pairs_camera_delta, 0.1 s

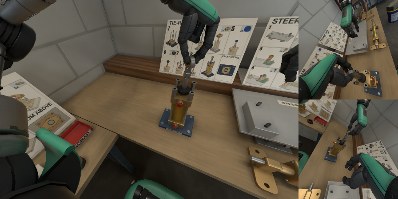R 325 -44 204, 8 69 72, -73 -45 52, 26, tips 14 26 124, 24 67 125, 6 67 125, -10 40 66, -21 39 59. L 113 -112 267, 7 70 71, -99 15 -5, 8, tips 16 -35 124, 25 -58 125, 7 -57 124, -10 -41 57, -21 -41 53. Base. Head 24 36. Camera 1256, -7 -70 -71

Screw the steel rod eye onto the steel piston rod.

R: position x=+0 y=+0 z=+0 rotation rx=-0.1 ry=+0.0 rz=+0.0 thumb thumb_x=+0 thumb_y=+0 thumb_z=+0 ring ring_x=+0 ring_y=-1 ring_z=+0 little little_x=+0 little_y=+0 little_z=+0 | L: position x=+0 y=+0 z=+2 rotation rx=+2.0 ry=+20.0 rz=+19.7 grip=-8 thumb thumb_x=+1 thumb_y=-26 thumb_z=-11 index index_x=-3 index_y=+13 index_z=-5 middle middle_x=-1 middle_y=+11 middle_z=-5 ring ring_x=-1 ring_y=+0 ring_z=+0 little little_x=+0 little_y=-1 little_z=-2 | base forward=+0 left=+0 turn_left=+0.0
